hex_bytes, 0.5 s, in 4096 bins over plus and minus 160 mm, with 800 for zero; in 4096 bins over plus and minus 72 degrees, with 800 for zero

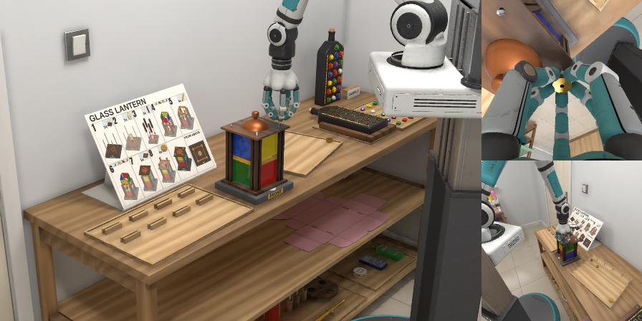R 126 742 2096, 0 100 0, 67 0 -74, 19, tips 0 -18 146, 17 -6 146, 11 15 146, -10 14 145, -16 -6 145. Base. Camera 988, 0 39 92, 100 -1 0

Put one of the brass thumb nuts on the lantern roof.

8007FF8267F17FB7FAF85800800800800800800800800800800800800800800800800800800
